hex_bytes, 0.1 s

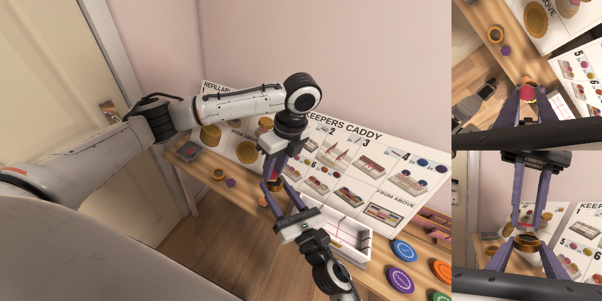R 152 464 292, -33 0 94, 94 1 33, 59. L 141 413 293, 0 100 0, 87 0 50, 37. Base. Camera 591, 0 73 69, 100 0 0

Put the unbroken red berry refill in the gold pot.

800800800800800800A517D58168017FC807812C1D800800800
